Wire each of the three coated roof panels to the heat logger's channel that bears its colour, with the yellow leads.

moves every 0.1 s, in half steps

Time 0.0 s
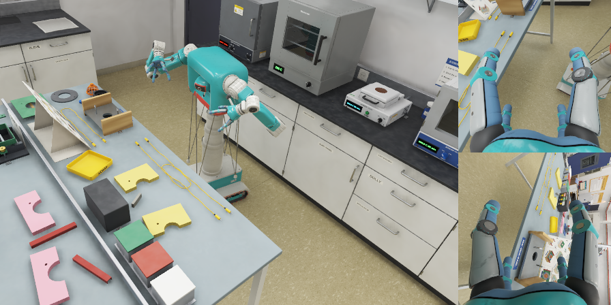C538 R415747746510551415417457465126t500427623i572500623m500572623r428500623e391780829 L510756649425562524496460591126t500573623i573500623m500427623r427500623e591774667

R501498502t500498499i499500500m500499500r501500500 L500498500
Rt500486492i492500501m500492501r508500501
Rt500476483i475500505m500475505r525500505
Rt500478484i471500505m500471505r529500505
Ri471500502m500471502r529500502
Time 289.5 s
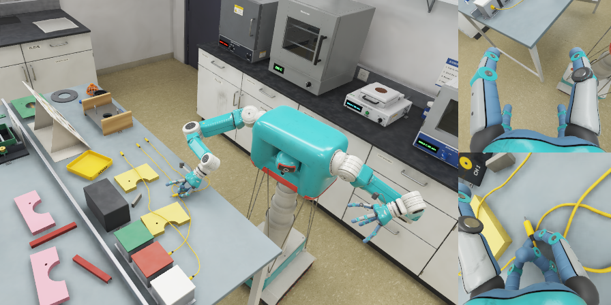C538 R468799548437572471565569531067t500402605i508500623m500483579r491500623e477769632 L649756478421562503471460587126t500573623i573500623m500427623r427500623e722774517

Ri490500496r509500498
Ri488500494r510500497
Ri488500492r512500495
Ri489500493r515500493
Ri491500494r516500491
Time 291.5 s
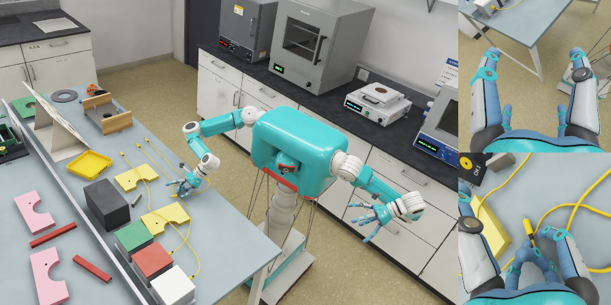C538 R467799548437572471565569531067t500402605i514500623m500483579r485500623e477769632 L649756478421562503471460587126t500573623i573500623m500427623r427500623e722774517

hold
hold
R498494494498508501500e498488484
R493492488498516504500e497478470
R485494484498516504500e495472468
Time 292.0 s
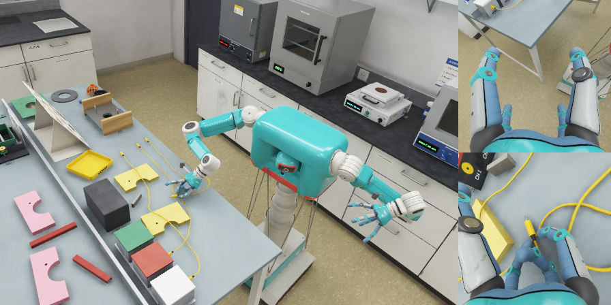C538 R467798547435571473566570528067t500402605i514500623m500483579r485500623e476766629 L649756478421562503471460587126t500573623i573500623m500427623r427500623e722774517

R479498489498514504500e496474478
R478502494e497484490
R485504497
R493506501
R498504501
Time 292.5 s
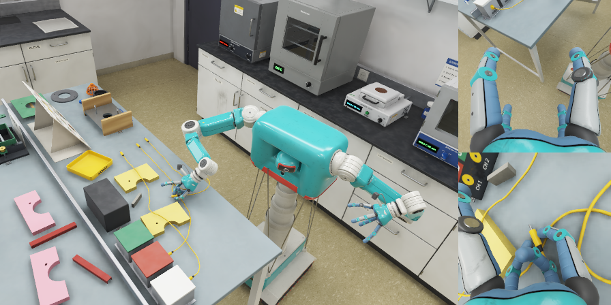C538 R462799545432570478566572522067t500402605i514500623m500483579r485500623e475763626 L649756478421562503471460587126t500573623i573500623m500427623r427500623e722774517

hold
hold
Rr500500499
hold
hold
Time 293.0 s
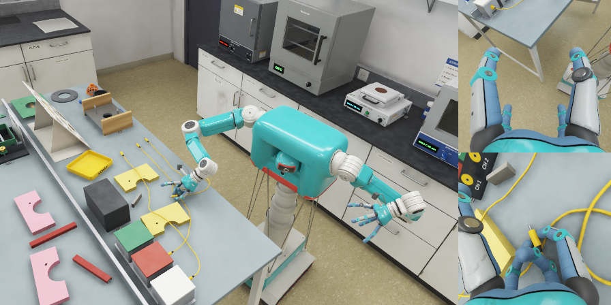C538 R462799545432569478566572521067t500402605i514500623m500483579r485500623e475763626 L649756478421562503471460587126t500573623i573500623m500427623r427500623e722774517

Ri501500500
Ri502500501r500500501
hold
Ri503500502
Ri498500500r502500500
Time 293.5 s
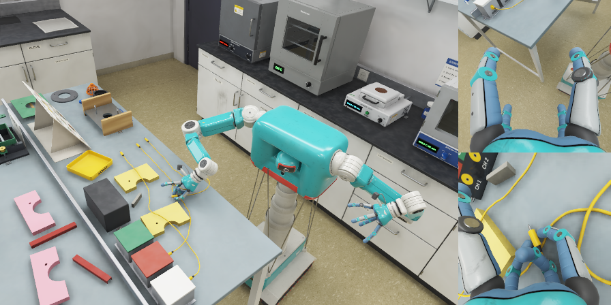C538 R462799545432569478566572522067t500402605i515500623m500483579r486500623e475763626 L649756478421562503471460587126t500573623i573500623m500427623r427500623e722774517

hold
Rr502500500
Ri498500500r502500500
Ri498500500r502500500
Ri498500500r502500500
